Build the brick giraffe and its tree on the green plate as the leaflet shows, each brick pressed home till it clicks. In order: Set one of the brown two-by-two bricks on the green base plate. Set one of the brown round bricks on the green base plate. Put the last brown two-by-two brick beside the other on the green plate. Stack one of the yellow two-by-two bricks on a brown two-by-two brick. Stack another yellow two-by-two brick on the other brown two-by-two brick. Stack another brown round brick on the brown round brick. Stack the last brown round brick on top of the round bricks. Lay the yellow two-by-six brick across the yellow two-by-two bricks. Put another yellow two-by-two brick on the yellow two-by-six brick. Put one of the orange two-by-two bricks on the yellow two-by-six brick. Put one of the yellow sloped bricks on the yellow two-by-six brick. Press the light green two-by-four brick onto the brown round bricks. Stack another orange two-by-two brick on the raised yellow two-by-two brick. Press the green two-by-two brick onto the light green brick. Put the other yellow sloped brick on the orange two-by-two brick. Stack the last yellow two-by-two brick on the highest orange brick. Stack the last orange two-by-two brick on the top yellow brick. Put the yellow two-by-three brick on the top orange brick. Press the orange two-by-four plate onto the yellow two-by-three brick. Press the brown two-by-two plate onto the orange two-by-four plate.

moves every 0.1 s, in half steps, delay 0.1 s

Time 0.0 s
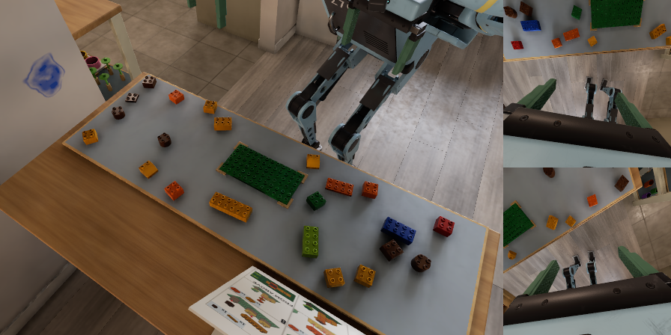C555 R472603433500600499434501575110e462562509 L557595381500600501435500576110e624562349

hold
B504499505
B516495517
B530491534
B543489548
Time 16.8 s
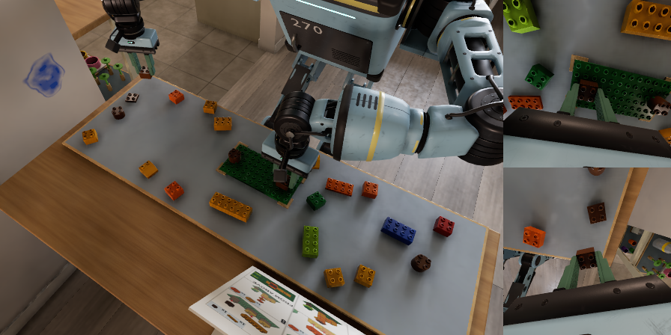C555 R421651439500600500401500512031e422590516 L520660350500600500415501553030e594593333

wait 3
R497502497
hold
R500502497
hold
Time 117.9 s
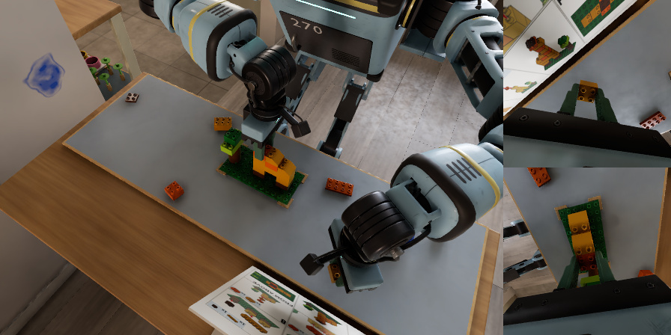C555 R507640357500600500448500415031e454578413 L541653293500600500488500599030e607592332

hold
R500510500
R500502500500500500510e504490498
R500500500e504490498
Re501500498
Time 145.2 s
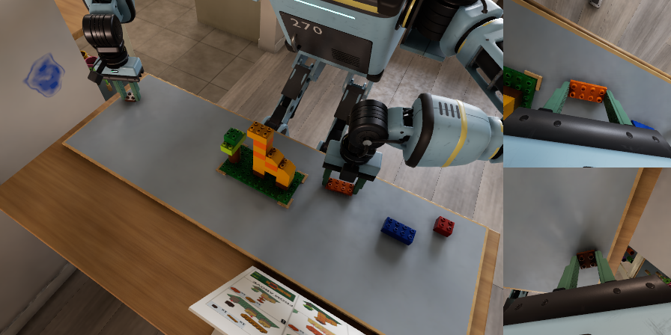C555 R410661423500600500401500511031e417589498 L554662348500600500594500466063e630599336

R500456500e500484506 L500456500
R500472500 L500470500
R498490499
hold
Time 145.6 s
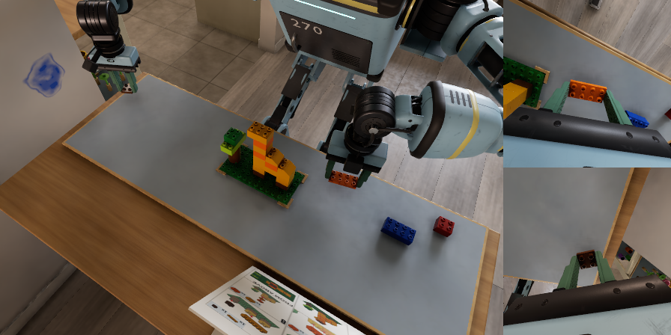C555 R411654423500600500401500511031e417587499 L554655349500600500594500466063e630596336

R500500500
L500498500500498500500
L499486502500490500500
L497470500500478500500
L493454502500468500500
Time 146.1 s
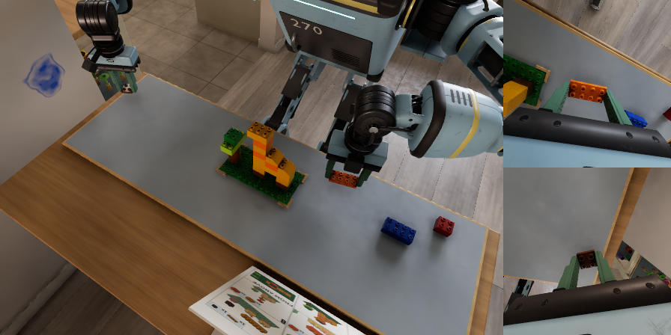C555 R410654423500600500401500511031e417587499 L554654349500600500595500469063e630595336

L486440504500462500500e484468494
L474428506503458500500e470460493
L461420509503452500500
L447422513500448500500
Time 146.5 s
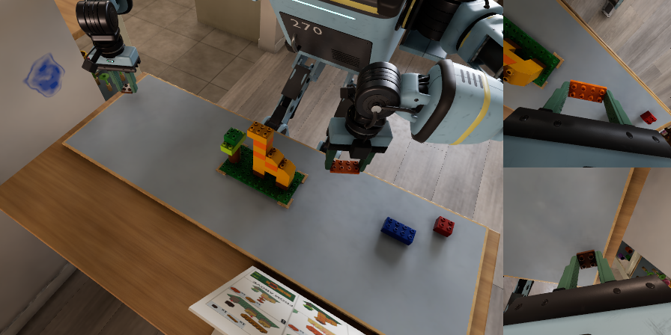C555 R410654423500600500401500511031e417587499 L551641349500600500600500497063e626589335

L435428515500446500500
L423434516500444500500
L419444518500444500500e412456502
L412452520500446500500e410456510
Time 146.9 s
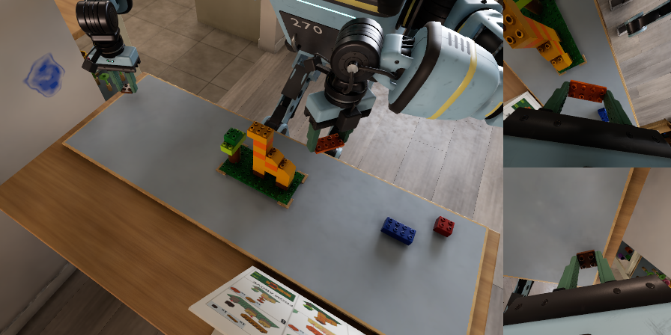C555 R410654423500600500401500511031e417587499 L537625352500600500593500538063e610580333

L409462520500450500500
L412474520500454503500
L419484518500456503500
L433496514499464502500
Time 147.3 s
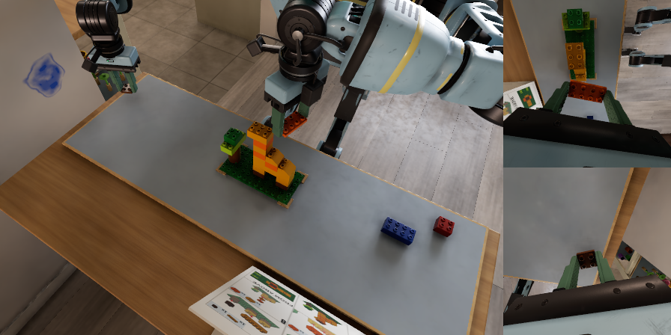C555 R410654423500600500401500511031e417586499 L517616356501600500571499570063e590573336

L448506511500472500500
L472516505500482500500
L492520501e496500502
L500512500e500500500
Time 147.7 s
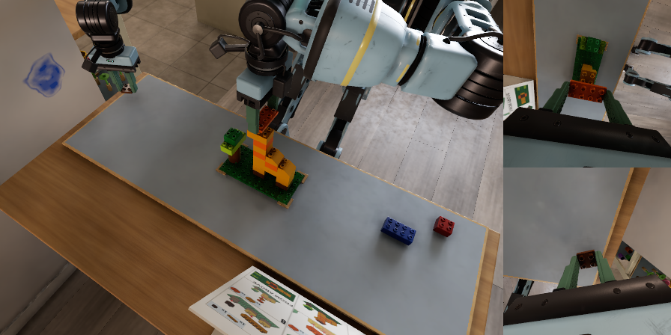C555 R410654423500600500401500511031e417586499 L505617359501600500554499584063e579572339

Le501504498
L500500500
hold
hold
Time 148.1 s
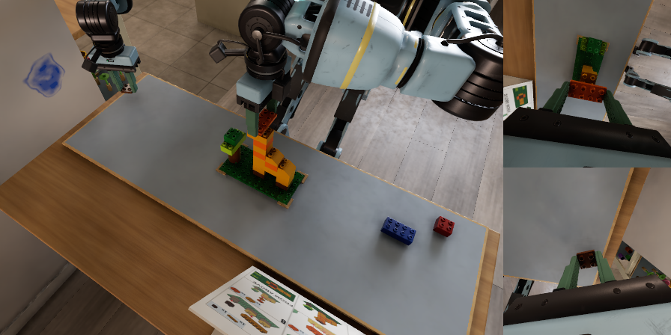C555 R410654423500600500401500511031e417587499 L505619359500600500553500585063e579573339

hold
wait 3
L504510498497498510500
L511518496493498518500
L511516496493500518500
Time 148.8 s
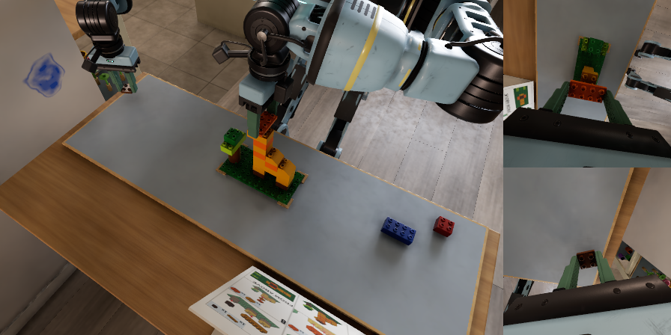C555 R410654423500600500401500511031e417587499 L506620359496600498553504585063e581573338

L504512498494500513500
L499510502
L497508500500500503500
L496504499
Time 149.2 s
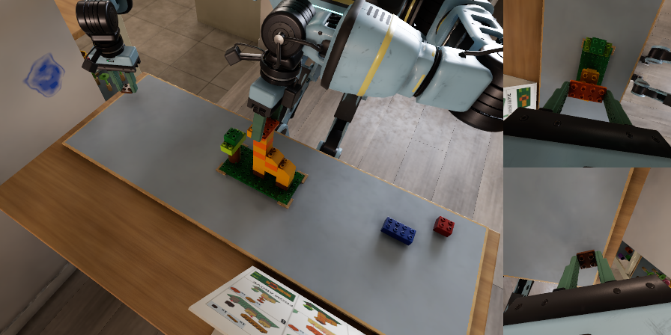C555 R410654423500600500401500511031e417587499 L507623358488599494552511585063e586575336

L494502498501500498500
L494506498504500493500
L497508500505500488500
L500518500506500484500
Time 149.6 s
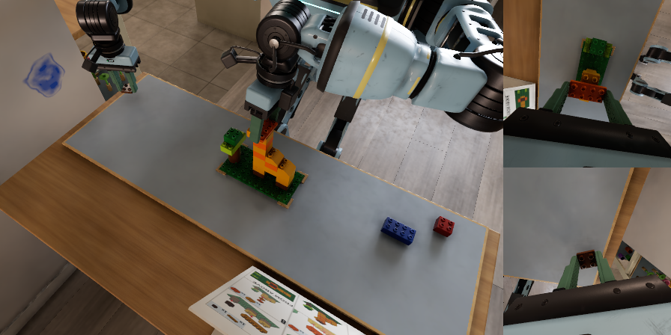C555 R411654423500600500401500511031e417587499 L506623358491600497552508585063e585576336

L500526500506500484500e476504506
L500524500503500490500
hold
hold
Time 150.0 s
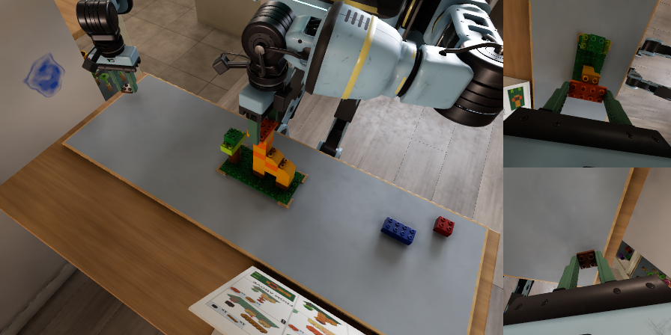C555 R411654423500600500401500511031e417587499 L506624358500600499553500585063e580575338

L500526500501500498500
L500530500503500497500
hold
hold
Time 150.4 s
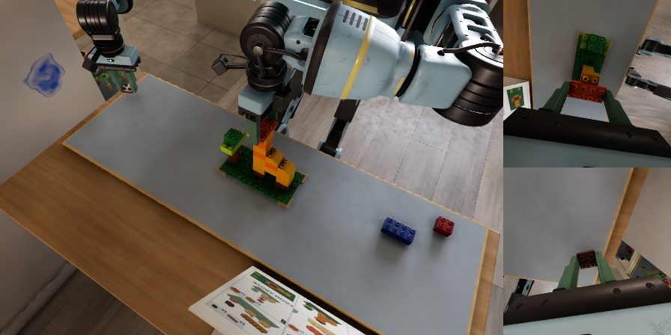C555 R411654423500600500401500511031e417587499 L506624358501600500553500585063e580575338

L500516500502500501500
L500504500500500503510
L500502500
hold
hold
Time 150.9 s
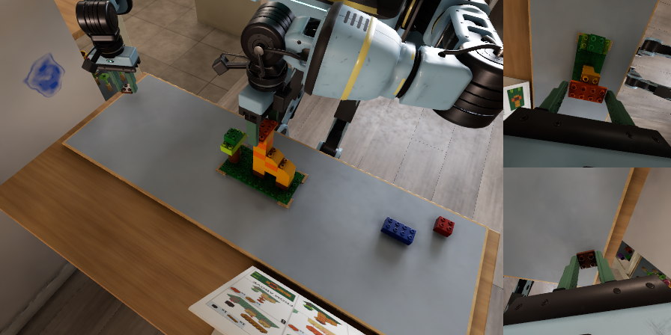C555 R410654423500600500401500511031e417587499 L506624358500600500553500585073e580575338

R501498498 L500496500
R511494493500504500500 L500484500
R524486484500508500500 L505472497
R539478473500508500500 L524470487
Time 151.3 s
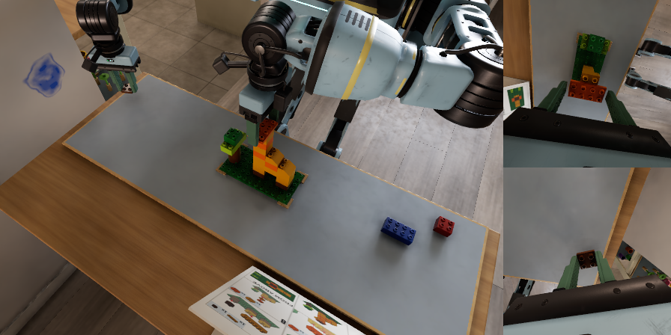C555 R411653422500600500401500512031e417587499 L506623358500600500553500585073e580575338

R551472465501508498500 L546474473500500500487
R563466456501510498500e495476454 L565484461e570490486
R574460450500510500500 L580494452
R581456445500510500500 L588504449
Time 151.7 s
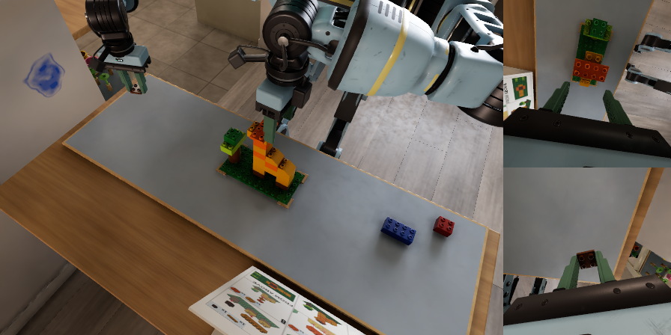C555 R422647415500600500402500519031e416584491 L515618353500600500553501585060e590572336

R582456443500510500500 L592510447
R580456442500508500500e506470424 L591514448
R582458443500508500500e512466421 L589518450
R582458443500510500500e517462420 L583522452
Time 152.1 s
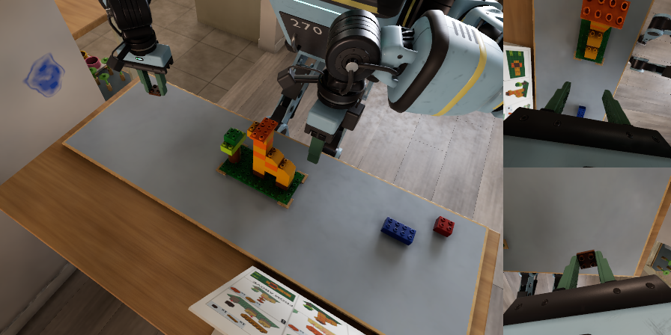C555 R441637403500600500403500526031e416578476 L535619341499600500553500585060e612576334

R582458443500510500500 L574524455
R583458442498510499500 L562524464
R583462442498508499500 L549524473
R583462442500508500500e542466420 L531520482
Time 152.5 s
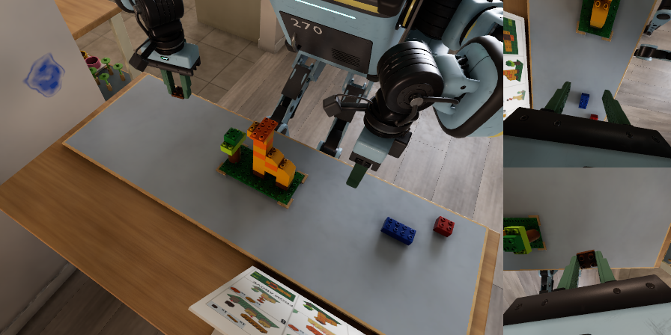C555 R459628390500600500406500534031e422570457 L552624332499600500553500585060e628581336

R583462442500510500500e549464421 L516516490e514500502
R584462440500510500500e556468422 L507510495
R583464442498508499500e559472427
R584468440498508499500
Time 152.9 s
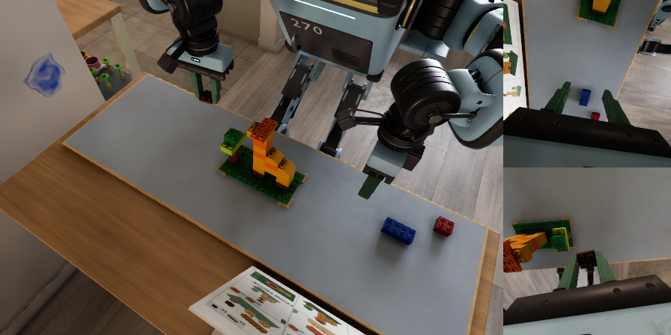C555 R478619377500600501408499540031e433563439 L557628329500600500553500585060e633582337

R584472440500510500500 L500500500
R585478443500510500500
R578486448497508500500
R563502456497508500500e559498455
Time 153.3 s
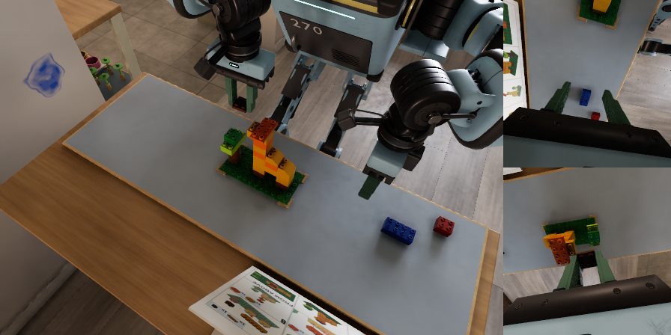C555 R497613365500600501412500547031e448559424 L557628329500600500553500585060e633582337

R546516468500510500500e543500471
R524524484
R507524495498502499500
R500516500
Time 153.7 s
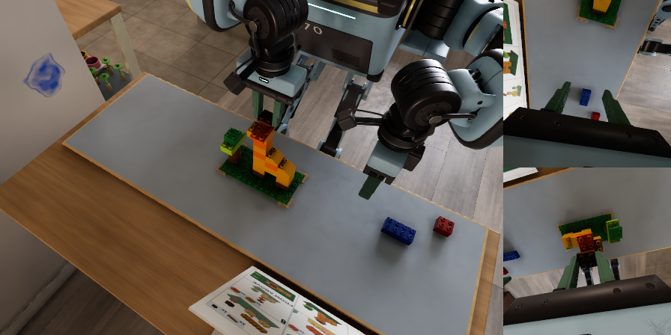C555 R508615358500600501414499552031e458560416 L557628329500600500553500585060e633582337

hold
R500500500
hold
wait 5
R497506497497500516500
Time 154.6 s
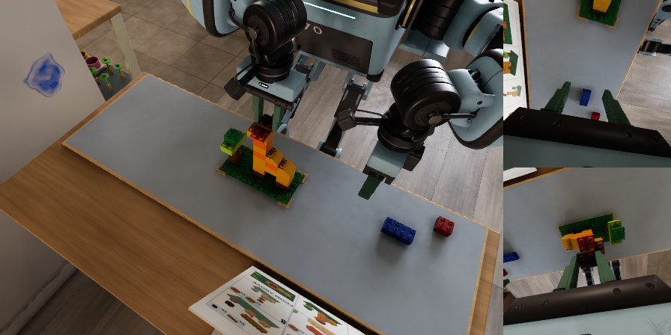C555 R508617358500600500415500552031e458561416 L557628329500600500553500585060e633582337

R493512496494500529500
R495512496495500522500
R495508496
R493504499
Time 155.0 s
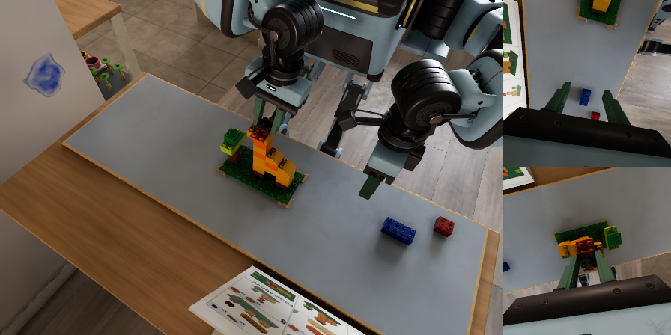C555 R507619357486599497415490552031e462559415 L557628329500600500553500585060e633582337

R493504499500500497500
R496504499501500493500
R497506500503500487500
R500518500504500483500
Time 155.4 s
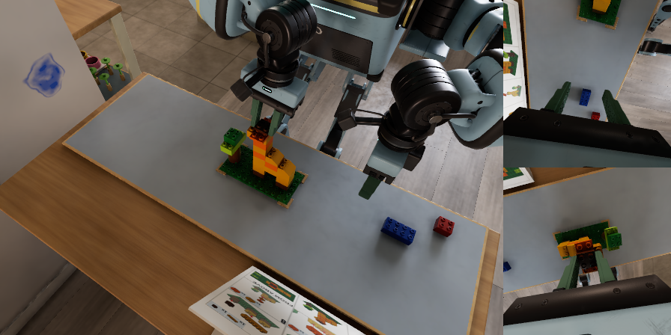C555 R506620357490599497415493552031e460560415 L557628329500600500553500585060e633582337

R500528500504500483500
R500524500503500490500
hold
hold
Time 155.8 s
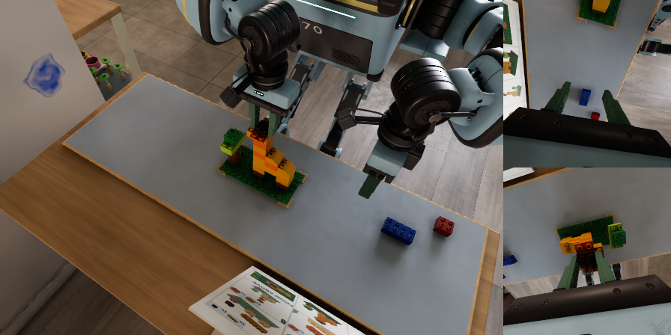C555 R506621357500600500415500552031e456564416 L557628330500600500553500585060e633582338

R500512500
R499502502500500500510
R499500502
R500500500
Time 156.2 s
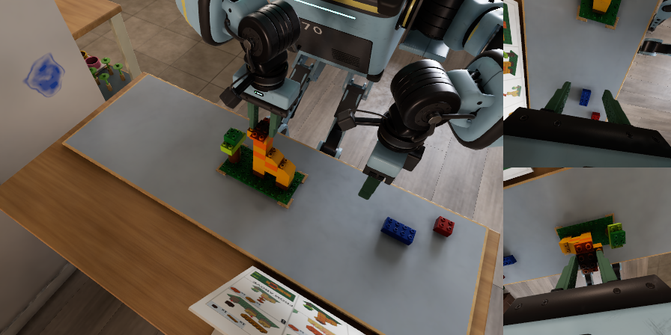C555 R506621357500600500415500552041e456564416 L557628329500600500553500585060e633582337

hold
R500496500
R496486502
R489476507500500500539e495480512
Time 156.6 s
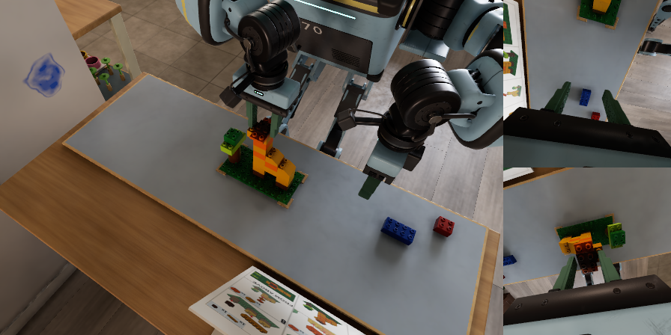C555 R506620357500600500415500552041e456564416 L557628329500600500553500585060e633582337

R472472521
R453472537
R436472548
R422472555
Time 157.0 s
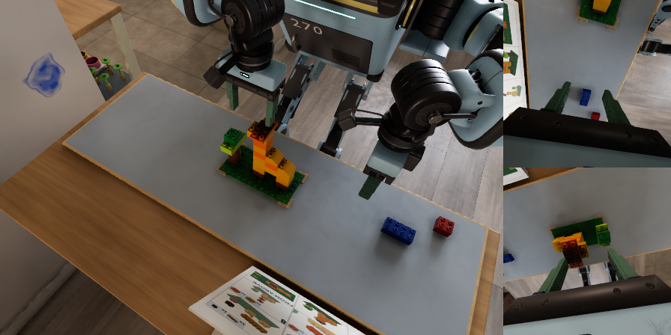C555 R498614363500600500415500552080e451560421 L557628329500600500553500585060e633582337

R417474558e441486570
R416478562
R419484562
R423492558
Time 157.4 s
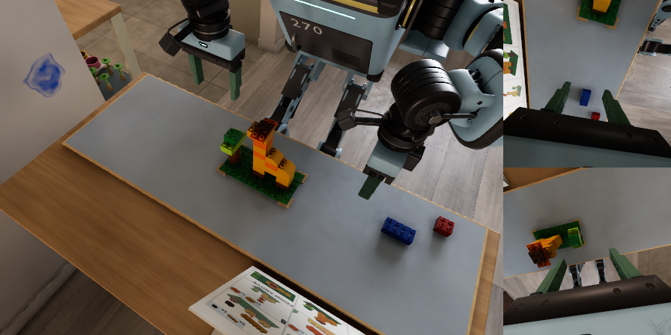C555 R480609376500600499415501552080e437558437 L557628329500600500553500585060e633582337

R434502547
R449512535e474508546
R469518521e484508528
R487518510e492510509
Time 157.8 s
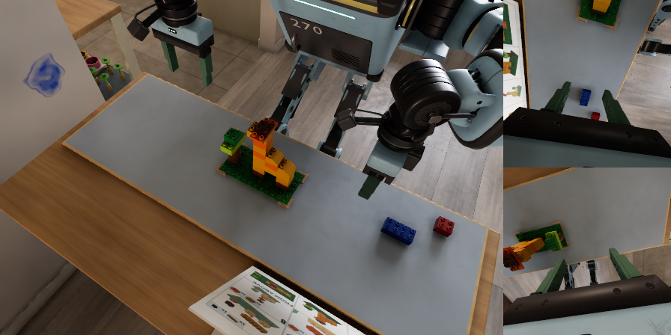C555 R466610385500600500415500552080e428560451 L557628329500600500553500585060e633582337

R496514505
hold
hold
hold
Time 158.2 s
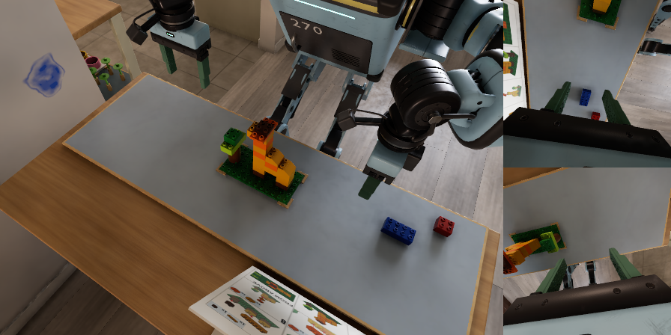C555 R466612386500600500415500552080e426562452 L557628329500600500553500585060e633582337

hold
hold
hold
hold
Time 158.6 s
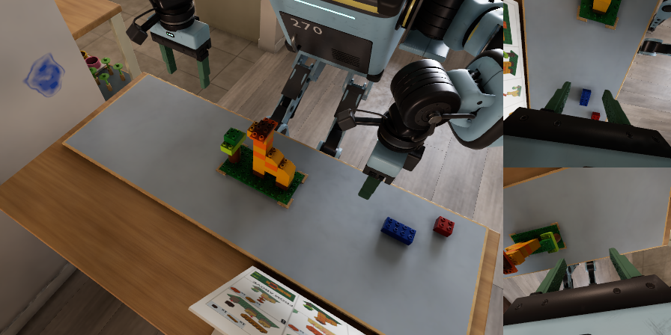C555 R465612386500600500415500552080e426562452 L557628329500600500553500585060e633582337

hold
hold
hold
hold
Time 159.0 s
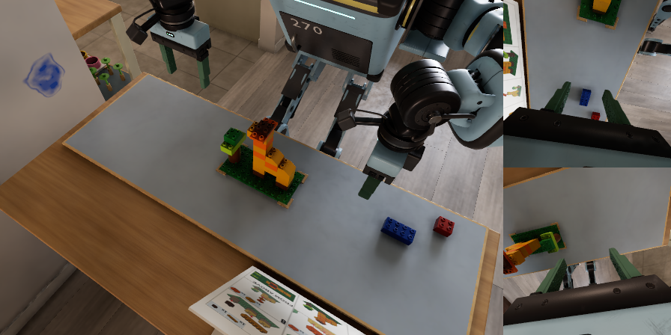C555 R465612386500600500415500552080e426562452 L557628329500600500553500585060e633582337

done
